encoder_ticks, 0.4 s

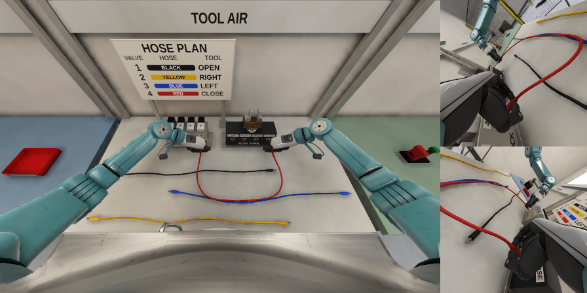R joints 33 39 -36 74 91 -65 -90, 479 -235 60, 20 12 -97, 0 99 12, 1, tips 17 36 105, 19 57 107, 6 45 62. L joints 36 25 -45 80 75 -58 -71, 477 87 59, 20 -12 -97, 0 99 -12, 1, tips 18 -36 106, 18 -58 108, 6 -45 63. Torso joints 410. Base. Head 0 56. Camera 109 0 635, 57 0 -82, 0 -100 0
2429,2490,1634,2886,3086,1304,1021,1,17,36,105,19,57,107,6,45,62,2458,2337,1539,2953,2899,1383,1243,1,18,-36,106,18,-58,108,6,-45,63,410,0,0,2048,2048,2679

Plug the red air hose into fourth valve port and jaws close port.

2426,2491,1635,2887,3085,1307,1021,0,19,42,103,20,49,102,6,45,63,2456,2338,1539,2955,2897,1383,1245,0,19,-42,103,20,-50,103,6,-45,62,410,0,0,2048,2048,2679
